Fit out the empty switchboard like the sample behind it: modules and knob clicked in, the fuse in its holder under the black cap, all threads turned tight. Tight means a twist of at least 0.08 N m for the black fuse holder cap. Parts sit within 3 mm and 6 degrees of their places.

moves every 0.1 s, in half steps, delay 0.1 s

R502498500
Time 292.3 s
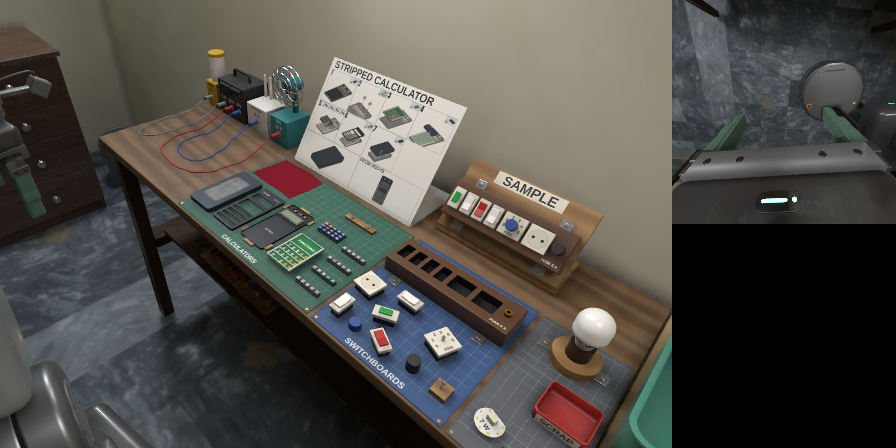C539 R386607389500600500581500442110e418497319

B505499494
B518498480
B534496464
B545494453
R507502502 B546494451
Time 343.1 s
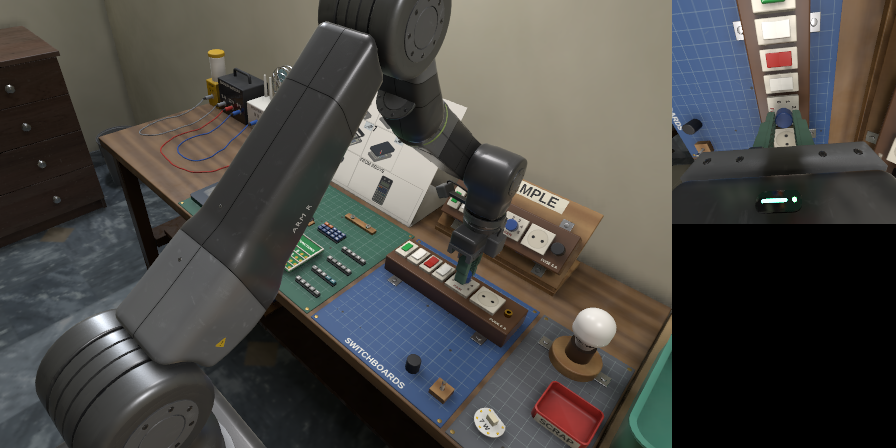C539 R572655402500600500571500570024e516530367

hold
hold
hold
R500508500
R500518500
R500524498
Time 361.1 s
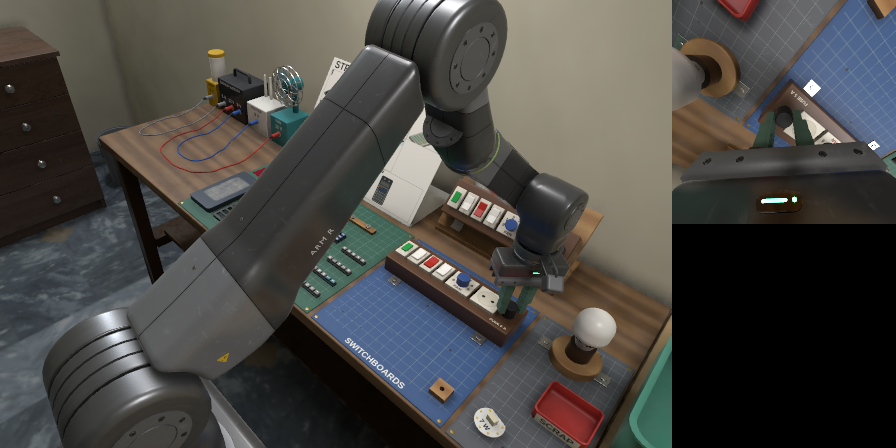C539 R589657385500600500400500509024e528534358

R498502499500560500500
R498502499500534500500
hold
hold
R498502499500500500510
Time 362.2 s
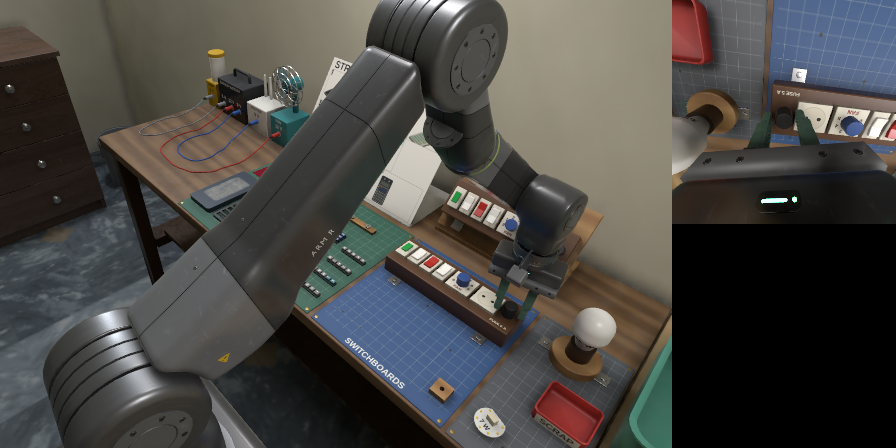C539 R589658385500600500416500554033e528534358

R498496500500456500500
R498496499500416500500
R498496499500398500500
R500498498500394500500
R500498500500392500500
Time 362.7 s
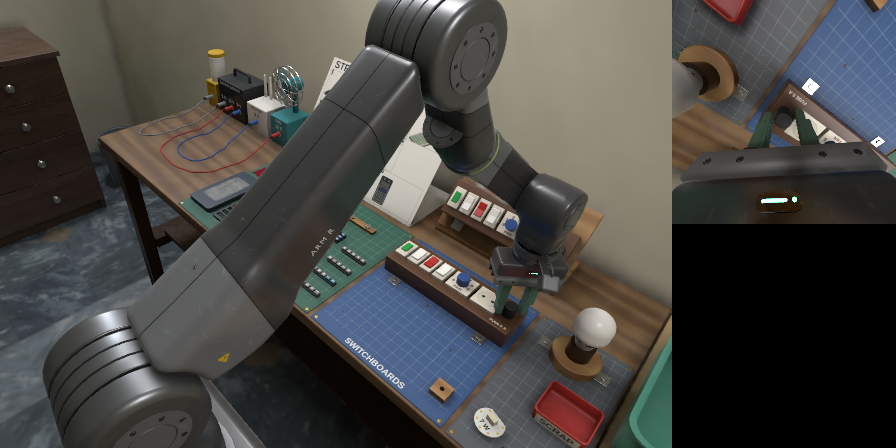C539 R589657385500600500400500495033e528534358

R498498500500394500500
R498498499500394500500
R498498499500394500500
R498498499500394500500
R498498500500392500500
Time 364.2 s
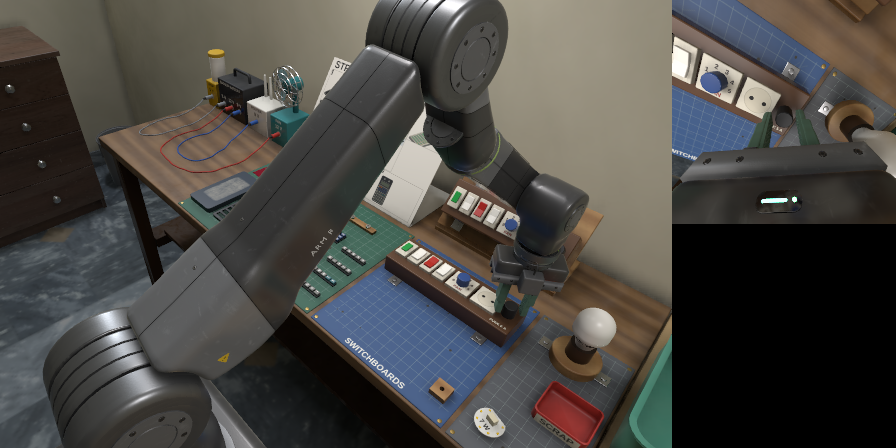C539 R589657384500600500600500491033e528534358

R498498500500418500500
R498500499500442500479
R498500499500470500500
hold
hold
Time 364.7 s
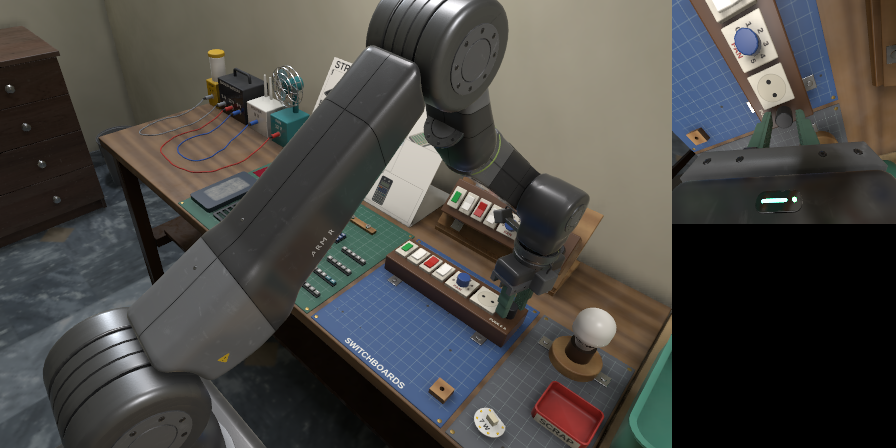C539 R589657385499600500589500546025e528534358

hold
hold
R498498499500508498500
R498500499500544498500
R498500499500584500500
R498502499500602500500
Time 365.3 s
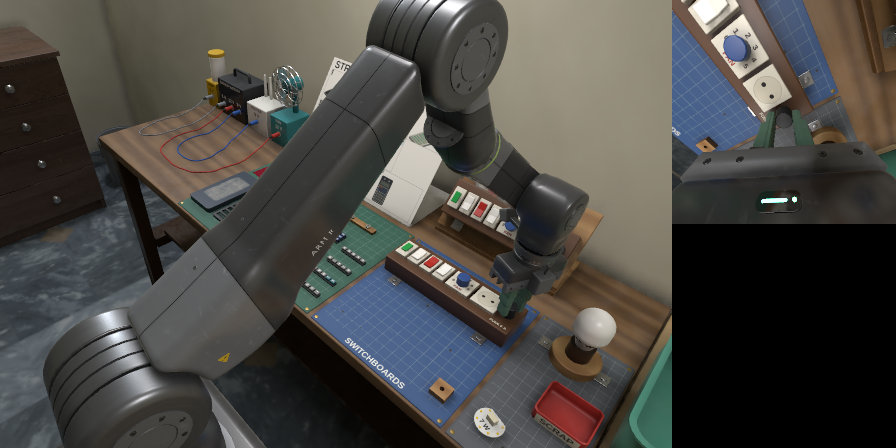C539 R589657385500600500597500524024e528534358

R498502499500606498500
R498502499500606500500
R498502499500606500500
R498502499500608500500
R498502499500608500500
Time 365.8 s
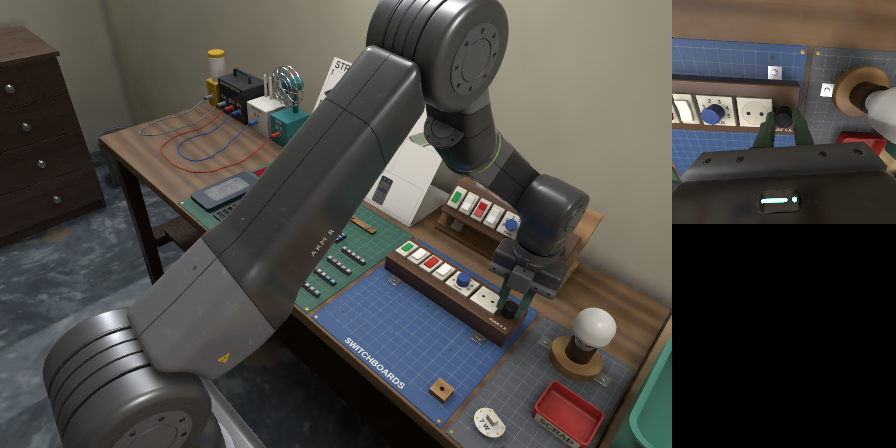C539 R589657385500600500573500432023e528534358

R498502499498606500500
R498502499498606500500
R498502499500606500500
R498502499500606500500
R498502499498608500500
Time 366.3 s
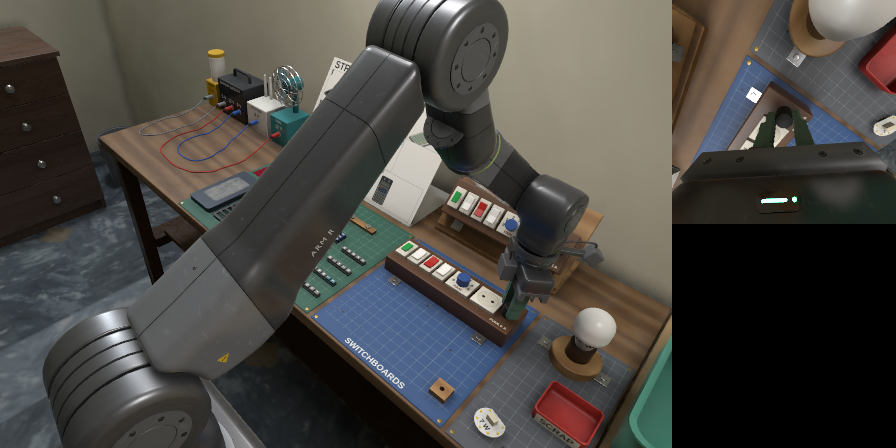C539 R589657385500600501482501402023e528534358

R498502499498608500500
R498502499500606500500
R498502499500606500500
R498502499499606502500
R498502499500606502500
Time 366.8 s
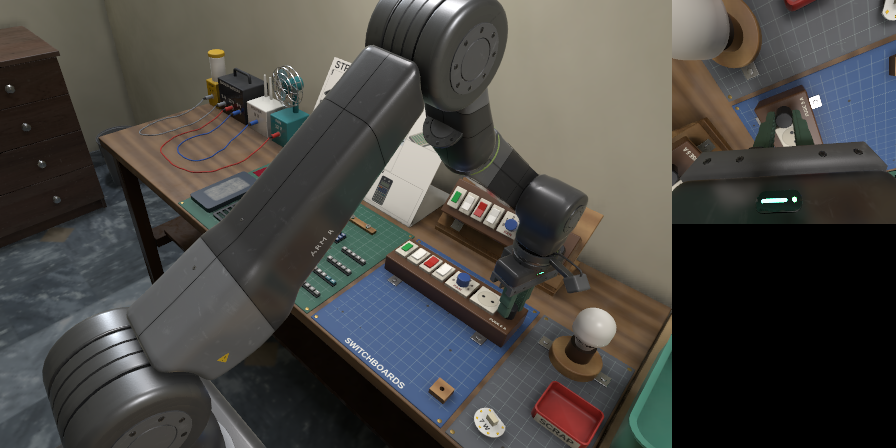C539 R589657385500600500407501462023e528534358

R498502499500608500500
R498502499500604500500
R498500499500582502500
R498500499500556502500
R498500499500530500500
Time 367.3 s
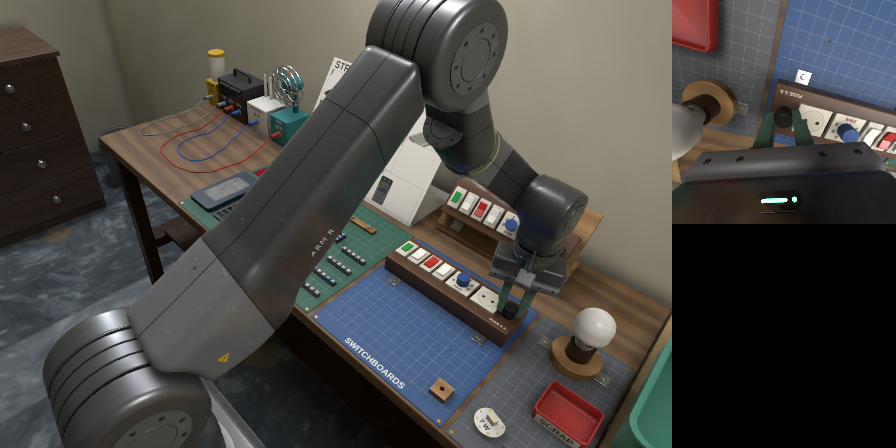C539 R589658385500600500412500547023e528534358

hold
hold
R498500499500500502510
hold
hold
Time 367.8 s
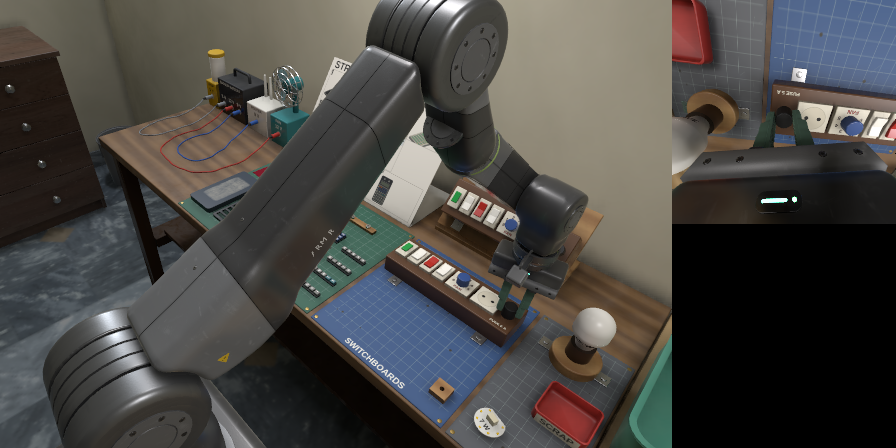C539 R589658385500600500416500555023e528534358

hold
hold
R500498500500500500500
R500498500500492500500
R498498500500452500500
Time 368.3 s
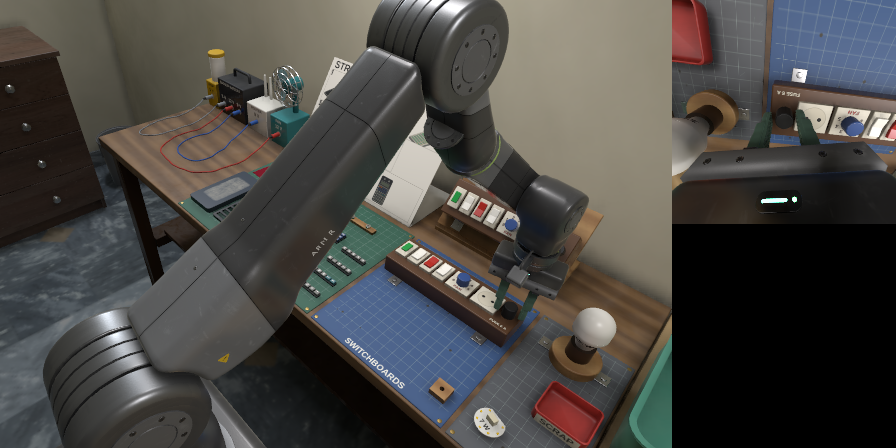C539 R589658384500600500416500554033e528534358

R498496500500408500500
R498496500500388500500
R498498499500386500500
R498498499502386500500
R498498499502384500500
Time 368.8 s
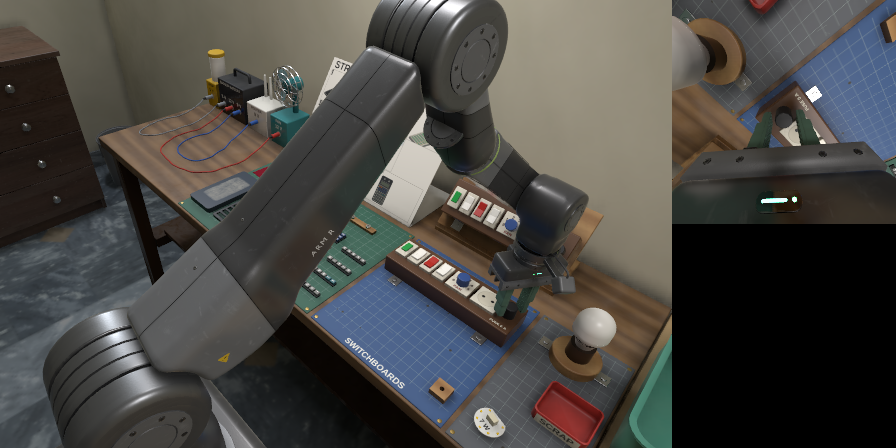C539 R589658385500600500405500469033e528534358

R498498499500384500500
R498498500500384500500
R500498500500384500500
R500498498500384500500
R498498499500384500500
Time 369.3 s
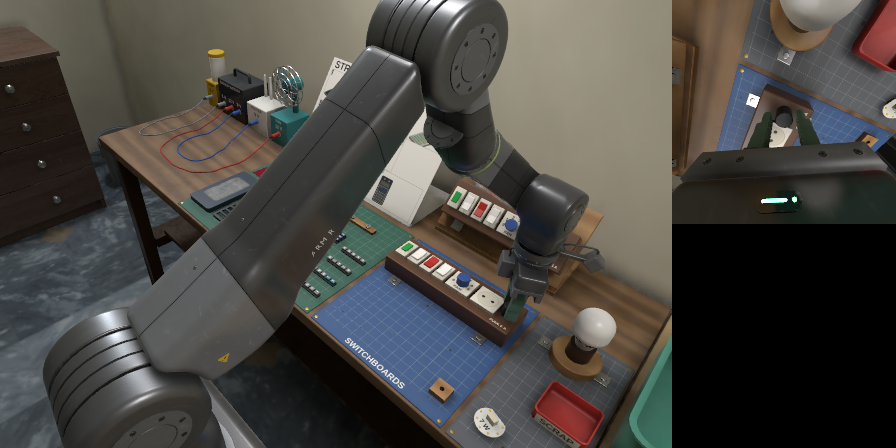C539 R589657385500600500483500401033e528534358

R498498499500386500500
R498500500500386500500
R498500500502384500500
R498498499502384500500
R500498498500388498500
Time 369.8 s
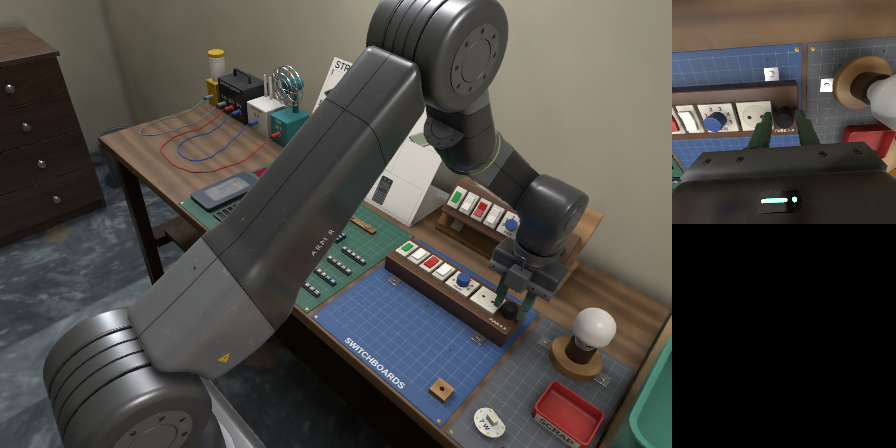C539 R589658385500600500579501439033e528534358

R500498498500410498500
R498498500500438500479
R498498499500468500500
hold
hold
